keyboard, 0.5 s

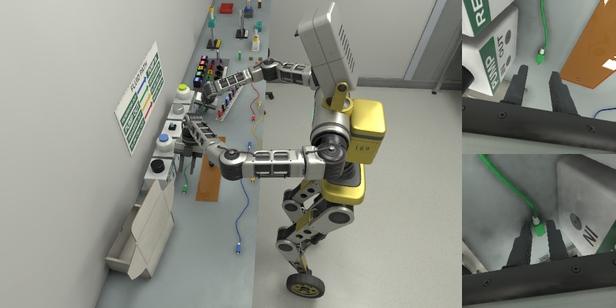R -174 1026 1306, -28 85 45, -94 -35 8, 22. L -206 961 830, -19 90 -40, 98 17 -10, 32. Base. Camera 1047, -2 72 69, 100 3 0

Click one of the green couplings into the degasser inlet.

R> x22
